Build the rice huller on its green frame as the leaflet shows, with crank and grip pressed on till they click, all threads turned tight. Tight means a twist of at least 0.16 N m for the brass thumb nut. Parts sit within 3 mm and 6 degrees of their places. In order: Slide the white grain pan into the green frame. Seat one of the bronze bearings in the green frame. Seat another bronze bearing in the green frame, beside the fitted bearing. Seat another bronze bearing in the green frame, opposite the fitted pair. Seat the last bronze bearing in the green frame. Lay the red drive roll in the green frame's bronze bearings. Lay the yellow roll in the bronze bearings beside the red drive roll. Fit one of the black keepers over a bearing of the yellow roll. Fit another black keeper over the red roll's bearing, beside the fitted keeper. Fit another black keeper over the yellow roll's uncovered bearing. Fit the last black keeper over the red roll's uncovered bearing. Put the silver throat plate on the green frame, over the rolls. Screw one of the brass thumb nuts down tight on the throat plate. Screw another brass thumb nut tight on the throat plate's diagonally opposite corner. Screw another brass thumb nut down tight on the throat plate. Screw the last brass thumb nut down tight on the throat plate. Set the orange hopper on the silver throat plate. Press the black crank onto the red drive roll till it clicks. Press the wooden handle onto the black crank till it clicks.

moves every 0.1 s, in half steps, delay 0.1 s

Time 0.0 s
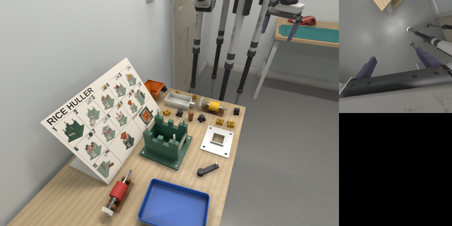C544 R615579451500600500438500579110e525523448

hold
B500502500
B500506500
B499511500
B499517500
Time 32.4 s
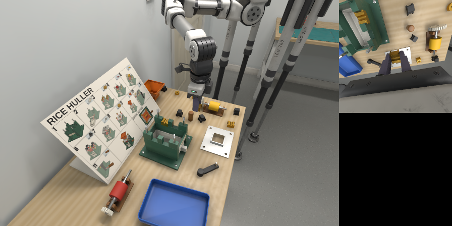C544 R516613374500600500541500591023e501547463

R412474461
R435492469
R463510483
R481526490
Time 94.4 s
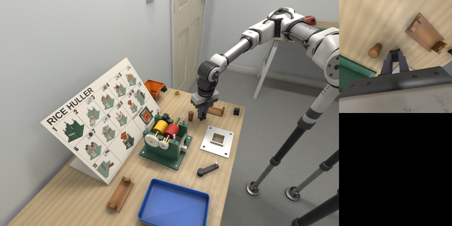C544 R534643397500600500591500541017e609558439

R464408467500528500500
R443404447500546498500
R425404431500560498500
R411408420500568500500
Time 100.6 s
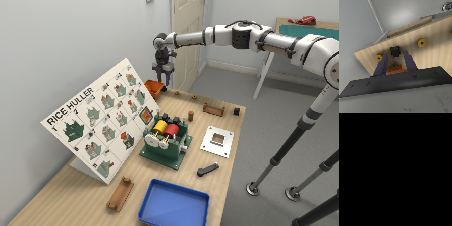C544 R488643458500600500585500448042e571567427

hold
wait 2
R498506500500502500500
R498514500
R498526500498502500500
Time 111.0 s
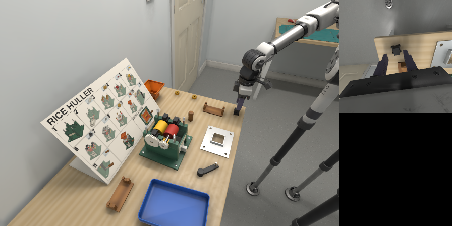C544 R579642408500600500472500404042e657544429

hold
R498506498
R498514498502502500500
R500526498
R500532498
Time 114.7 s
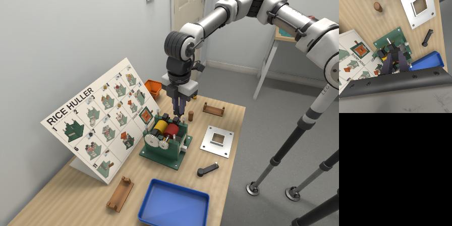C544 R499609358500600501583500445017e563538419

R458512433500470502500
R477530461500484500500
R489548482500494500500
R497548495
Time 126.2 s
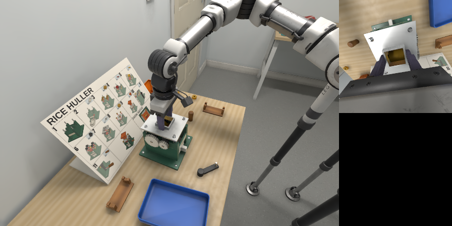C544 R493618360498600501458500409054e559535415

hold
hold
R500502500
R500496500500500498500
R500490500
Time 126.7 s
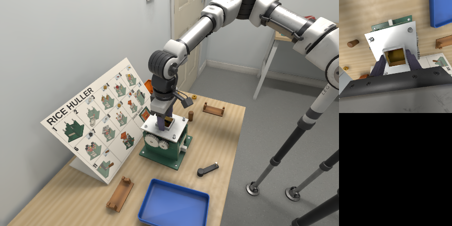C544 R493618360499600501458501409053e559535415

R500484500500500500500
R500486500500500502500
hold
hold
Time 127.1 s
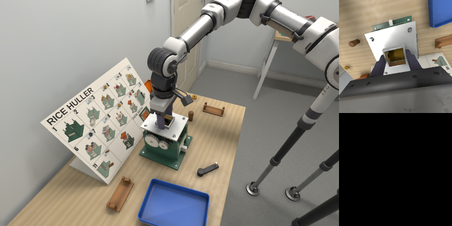C544 R493616360498600501458501409053e559534415

hold
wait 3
R500500500498500498500
R500504500499500494500
R500508500498500491500
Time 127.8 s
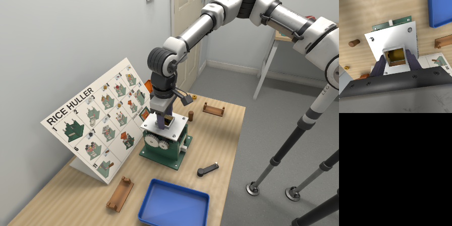C544 R493617360501600501458501409053e559535415

R500510500498500491500
R500510500497500495500
R500508500
hold
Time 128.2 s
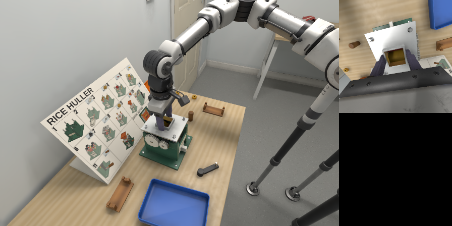C544 R493619360504600499458501409053e558537415

hold
hold
R500502500500500498511
hold
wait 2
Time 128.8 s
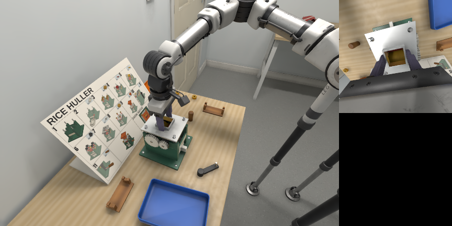C544 R493619360505600499458501409064e558537415

R500494500
R500484500
R500468500
R502456500
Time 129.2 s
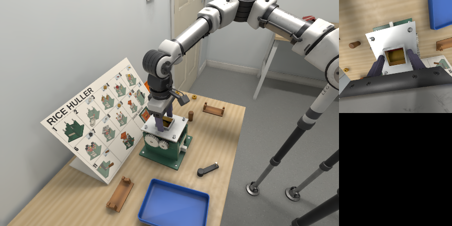C544 R493617360505600499458501409064e558535414

R506460511500490502500
R513474529500478502500
R526490556500458500478
R537498582500438500500
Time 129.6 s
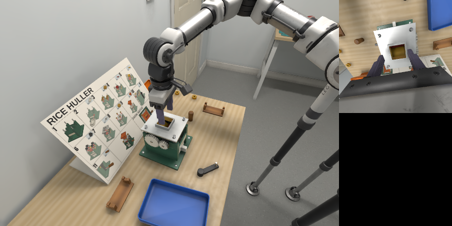C544 R494610364504600499468501405064e564533418

R546500604500422502500
R554502616500412502500
R557510621500406502500
R556526623500404502500
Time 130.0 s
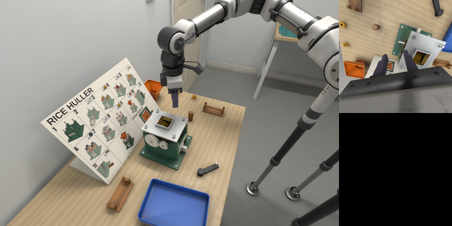C544 R505610385503600501524501403042e582535430

R554550622498404502500
R554574622498404502500
R554590622500404502500
R555598620500404502500
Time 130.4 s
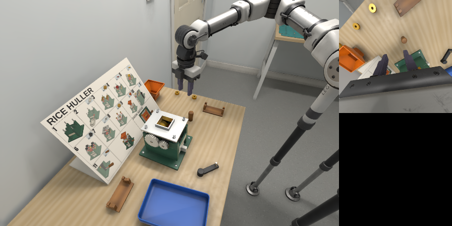C544 R516622411501600501580500440042e602546438

R554596614498410500500
R548592603498418500500
R538574580500434500500
R525550553500456500500
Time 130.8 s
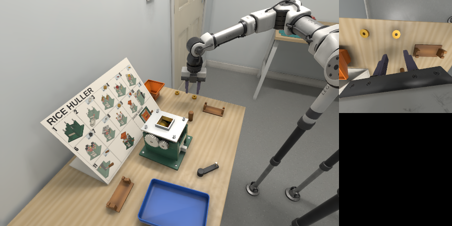C544 R527641433500600500600500497042e613557440

R513526529500476500500
R506510511
hold
R500500500
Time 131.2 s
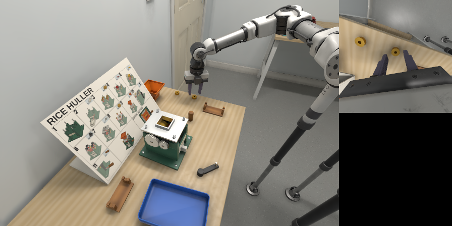C544 R530646438500600500599500512042e614558440

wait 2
R498506500500494500500
R500514498500488500500
R500524498500486502500
R500530498500486502500
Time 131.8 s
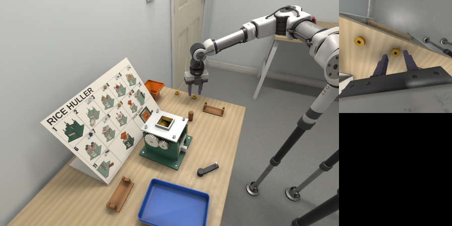C544 R530648438500600500598500517042e614560440

R500528498500490500500
R500522498
hold
hold
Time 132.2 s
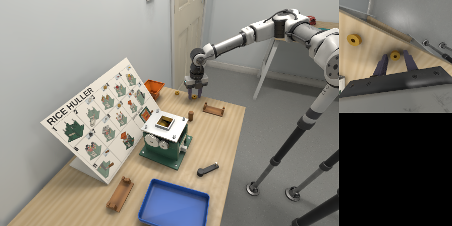C544 R530654438500600500597500523042e613562440

hold
R500500500500500500460
R500502500500500500460
R500502500500500500460
hold
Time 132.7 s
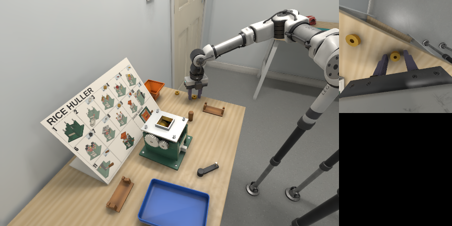C544 R530654438500600500597500523035e613562440

hold
R500500500500500500472
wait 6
R500490500
R498476500
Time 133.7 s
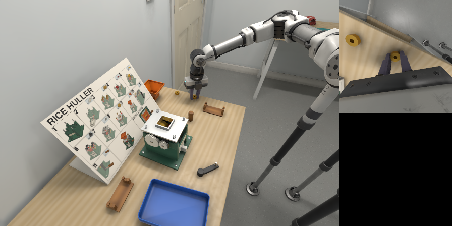C544 R530654438500600500597500523024e613562440

R498452491500494500500
R494432477500484500500
R489416451500468500500
R481408427500450500500
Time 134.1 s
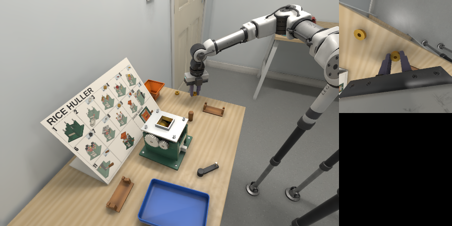C544 R529640433500600500594500534024e614554440

R473406403500434500500
R468406386500424500500
R468410378500418500500
R468418378500416498500
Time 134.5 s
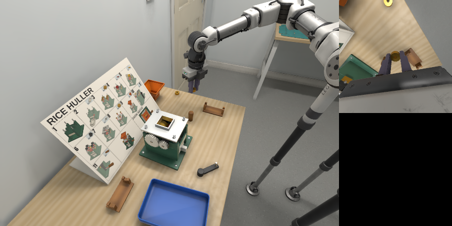C544 R522621411500600501565500576024e606544438

R468436378498416498500
R468456378498416500500
R468478378498418500500
R468492380500420500500
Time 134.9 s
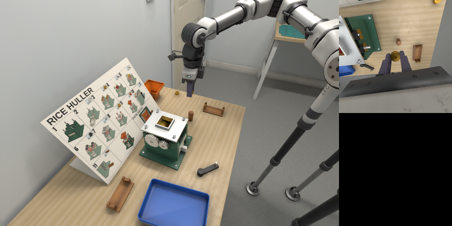C544 R516611386500600500510500600024e590540434

R470500391500428500500
R474500410500438502500
R483500438500456500500
R491500462500472500500
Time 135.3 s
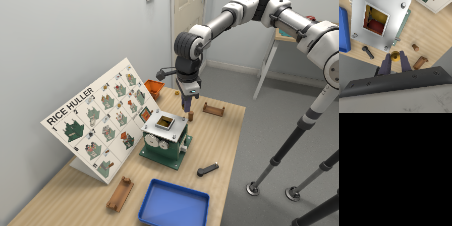C544 R510611367500600501466499594024e575542428

R495500481
hold
hold
hold
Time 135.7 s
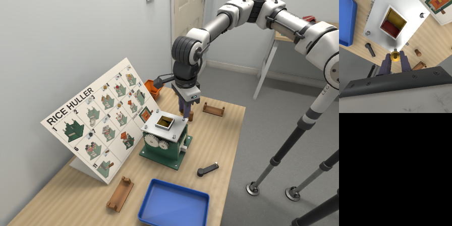C544 R509611364500600501461499592024e573542427

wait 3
R500504500
R502510500498500498500
R502518500
R502522502500500498500
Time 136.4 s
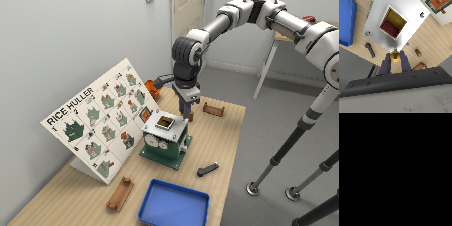C544 R510612364501600500461500592024e573543427

R500522500
R500520500
R500516500
R500512500500508500500
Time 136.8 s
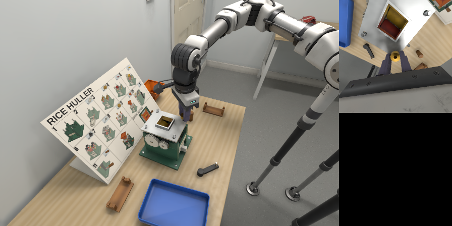C544 R510617365502600501461500592024e572545427

R500506500500546500500
R500502500502590500500
R500502500502614498500
R500502500502618498500
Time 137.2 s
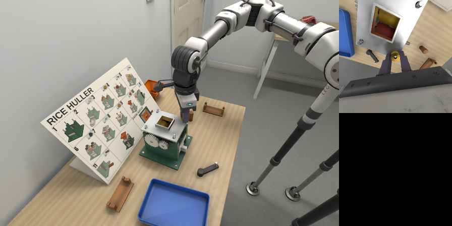C544 R510618364502600500502500600023e572544427

R500502502504618499500
R500502502504618499500
R500502502504618499500
R500502502504620499500
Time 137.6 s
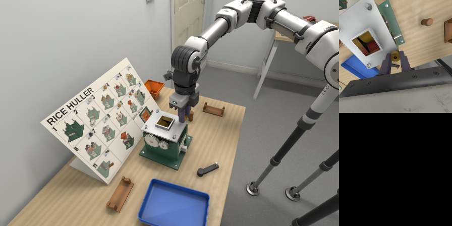C544 R510618364501600499582499557023e572540426

R500502502504620499500
R500502502505618497500
R500502502505618497500
R502502502505618497500
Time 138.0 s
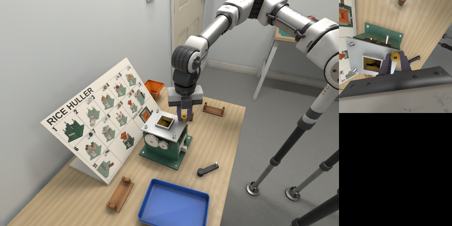C544 R510618364501600499597499476023e572536425

R502502502505620497500e496482491
R502502502505620497500
R502502502502618498500
R502502500502618498500e498494498
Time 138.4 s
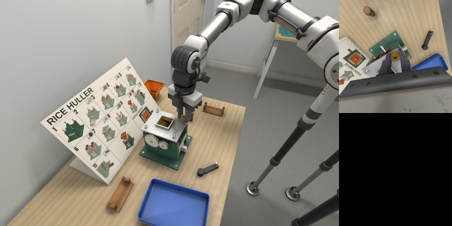C544 R510618364501600500555499417023e571532423

R502502500504618499500e496510501
R502500500504620499500
R502500500502620498500
R502500500502618498500e500506502
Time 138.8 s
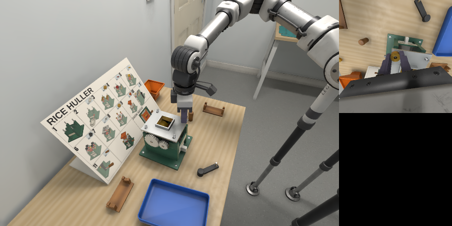C544 R510618364501600500474500403023e572531423

R502500500505618497500
R502500500503618496500e495494495
R502500500505618497500e495496495
R502500500505618497500e496512501
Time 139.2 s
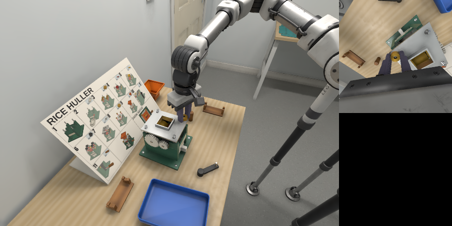C544 R510618365501600500407501464023e572532423

R502500500503620496500
R502500500502612498500
R500500500503572496500
hold
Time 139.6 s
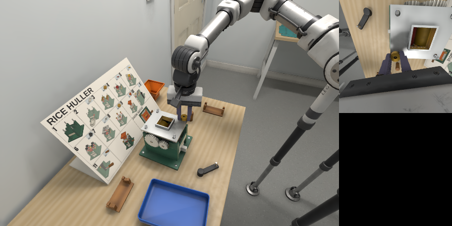C544 R510618365501600500405501532023e571530422

hold
R500500500500500498500
hold
R500500500500500498510
R500500500500500498509
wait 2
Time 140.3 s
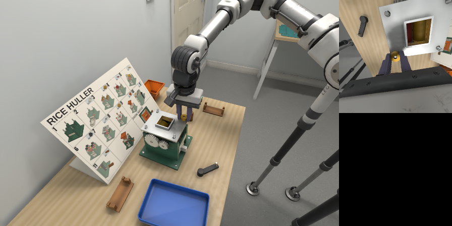C544 R510618365502600500407501537029e571530422

R500500500500494500500
R500500500498454500500
R500500500498410500500
R500500500498386500500
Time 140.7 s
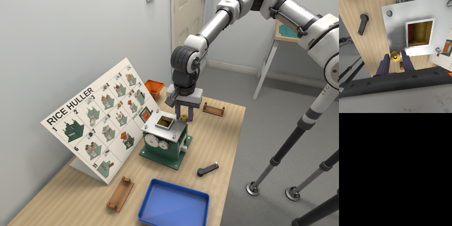C544 R510618365502600500401502517032e571532423

R500500500498382500500
R502500498498382500500e500532510
R500500500498382502500
R500500500496382501500
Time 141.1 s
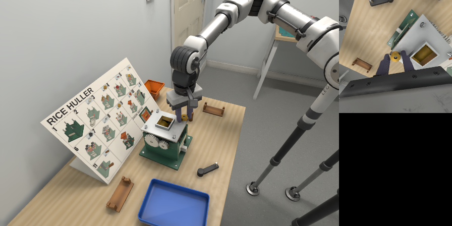C544 R510618364502600501422502438032e571538425

R500500500496380499500
R500500500498380500500
R500500500498382502500
R500502500498382502500
